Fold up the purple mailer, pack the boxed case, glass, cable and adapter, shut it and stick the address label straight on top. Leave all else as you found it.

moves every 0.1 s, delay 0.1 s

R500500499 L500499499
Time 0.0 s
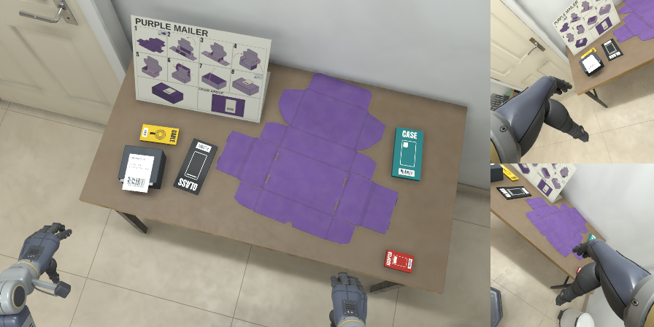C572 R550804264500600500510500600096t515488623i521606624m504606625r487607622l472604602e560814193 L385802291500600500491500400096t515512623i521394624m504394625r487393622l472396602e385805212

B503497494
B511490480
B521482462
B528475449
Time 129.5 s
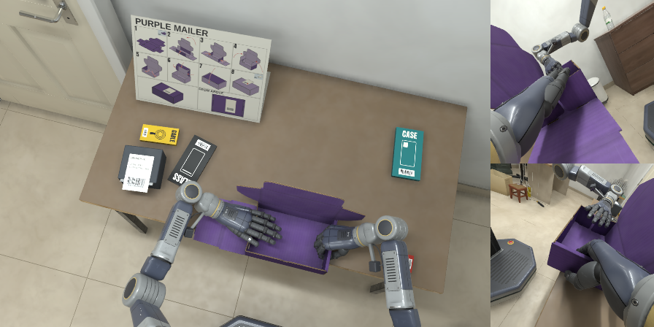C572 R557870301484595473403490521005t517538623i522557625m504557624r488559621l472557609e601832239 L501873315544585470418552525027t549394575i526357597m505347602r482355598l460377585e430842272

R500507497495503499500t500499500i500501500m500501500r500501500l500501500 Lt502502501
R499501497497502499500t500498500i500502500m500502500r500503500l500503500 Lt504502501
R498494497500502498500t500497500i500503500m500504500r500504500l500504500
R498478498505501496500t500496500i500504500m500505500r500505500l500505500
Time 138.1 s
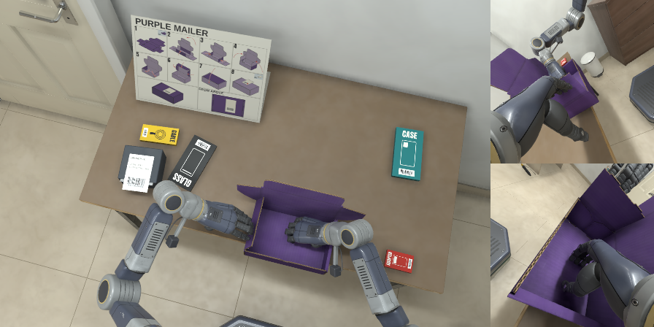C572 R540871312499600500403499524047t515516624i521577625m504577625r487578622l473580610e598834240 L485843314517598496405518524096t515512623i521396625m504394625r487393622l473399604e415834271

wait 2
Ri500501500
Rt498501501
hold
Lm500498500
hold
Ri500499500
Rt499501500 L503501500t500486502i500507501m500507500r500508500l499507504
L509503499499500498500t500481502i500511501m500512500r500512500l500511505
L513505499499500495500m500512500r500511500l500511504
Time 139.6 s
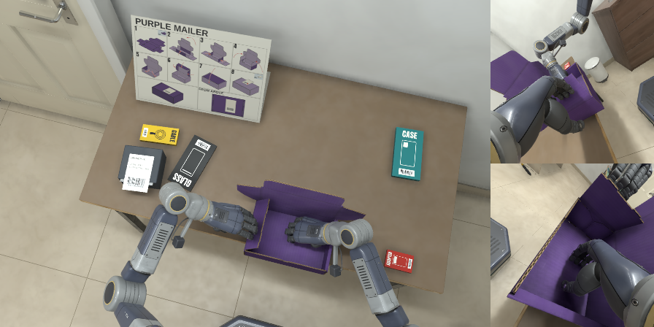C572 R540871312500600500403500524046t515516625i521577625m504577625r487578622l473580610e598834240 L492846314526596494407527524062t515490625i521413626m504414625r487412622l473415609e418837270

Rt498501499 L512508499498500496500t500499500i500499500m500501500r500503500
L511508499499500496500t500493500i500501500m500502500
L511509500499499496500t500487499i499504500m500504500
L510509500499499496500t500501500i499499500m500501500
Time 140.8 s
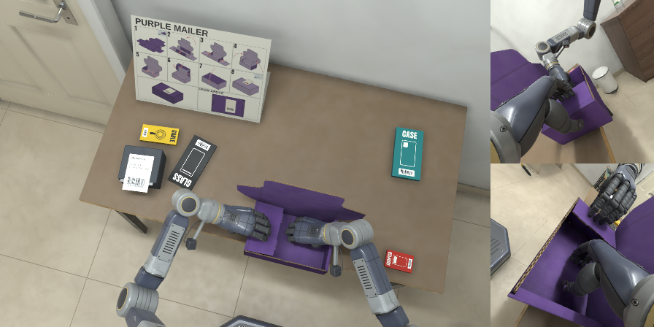C572 R540871312499600500403499524047t515516624i521578625m504578625r487578622l473580610e598834240 L503855314541591490412542522057t515489625i521417626m504417625r487417622l473415609e425844266

hold
L503508499501500504500t500492500i500507500m500508500r500507500l500507500
Rt498501501 L505515499502500508500t500489500i500512500m500512500r500512500
L505517499503500511500t500494500i500507500m500508500r500507500l500505500e498495506
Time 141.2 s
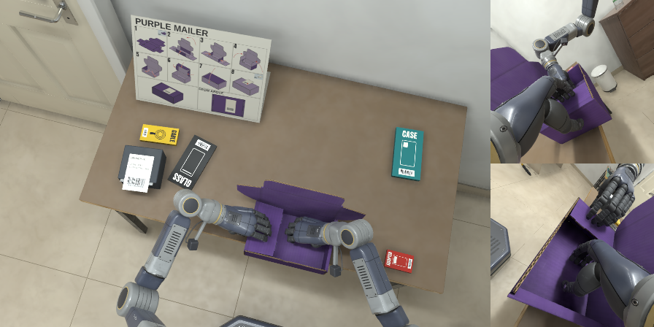C572 R540871312500600500403500524047t515516624i521578625m504578625r487578622l473580610e598834240 L503858314538592491411539523050t515485625i521421626m504419626r487420622l473419609e425844266

L503516499503500513500i500499499m500498499r500501500
L502516499503500514500t500496499
Rt499500500 L501514499504500514500t501491499i500503500m500501500r500500499l500501500
L500509500503499509500t500493499i500507500r500502499l500505500
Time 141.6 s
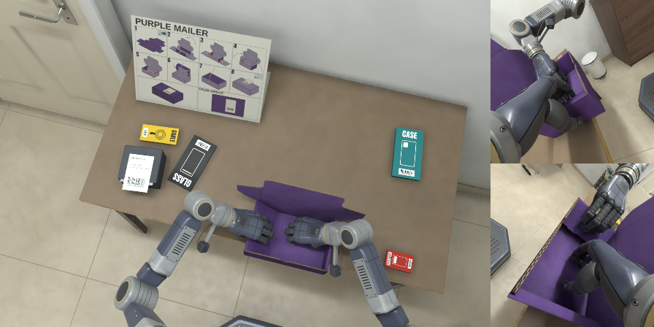C572 R540871312500600500403500524046t515516625i521578625m504578625r487578622l473580610e598834240 L504864314519598495405519524046t515481624i521422625m504420625r487424622l473422609e425842269

hold
Lt500494499i500506499m500503499l500505500
Lt501492499i500506499m500503499
hold
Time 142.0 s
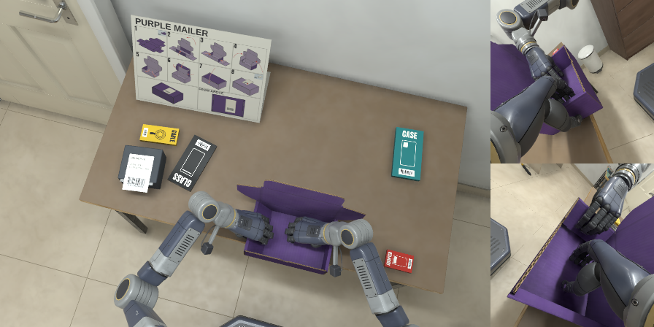C572 R540871312500600500403500524047t515516625i521578625m504578625r487578622l473580610e598834240 L503866314513599497404514524038t515478624i521426625m504425625r487426621l472427609e425841270

Rt498500499 Lt501490498i499506499m500503499r500501500
Lt501489498i499507499m500503500l500501500
Lt501487498
Lt501487497i500507499m501503500r500501500l500502500
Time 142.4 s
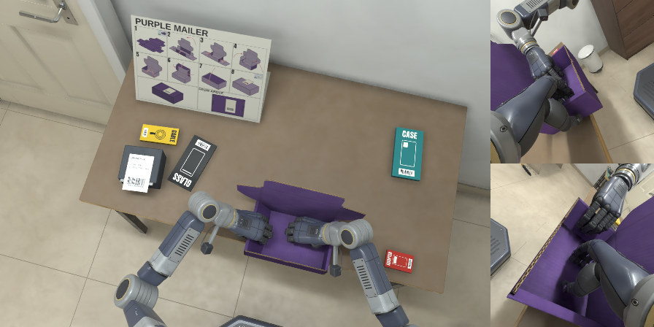C572 R540871312499600500403499524047t515515624i521578625m504577625r487578622l473580610e598834240 L503866314513599497404514524033t515477624i521429625m504428624r487427621l472429609e424841270

Lt501485497i500507499m501503500
Lt500487497i500506499l500502500
Rt499501501i500500501 Lt500489498i500504500m500501500
Rm500501501 Lt500493499i500501500
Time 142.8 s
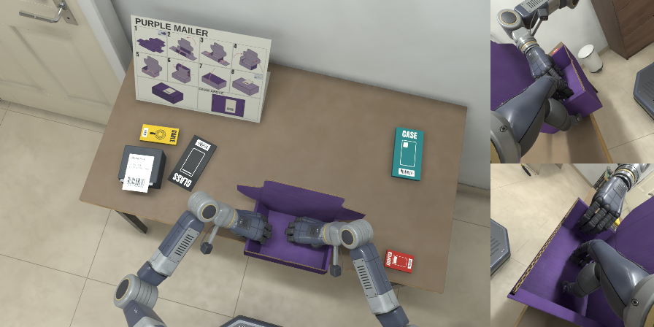C572 R540871312499600500403499524047t515515624i521578625m504577625r487578622l473580610e598834240 L503866314513599497404514523029t515475624i521432625m505431625r488427621l472431609e424841270

L502500499500501500500t500487497i500504499m500501499r500501500
L501500499500501501500t501479494i500508498m500503499r500502500
Rt498502501 L500501500500500502500t501478494
Ri500500499m500500499 L499501500500500502500t501477493i500511497m500505499r500502500l500502500
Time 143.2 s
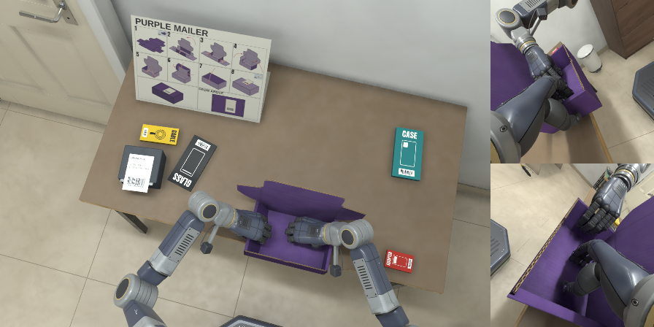C572 R540871312499600500403499524047t515515624i521577626m504578626r487578622l473580610e598834240 L502866314512599497404512524026t516473624i521433625m504432624r488429621l472431609e424841270

L499500499501500502500t501478493i500510497m500505499r500502500l500503500
L500500499t501479493i499512497m500505499r500502500
L499501500500501502500t502479493i499513497m500506499r500502500l500502500
Rt499501499 L497501500500501502500t502477492i499514496r500502500l500502500
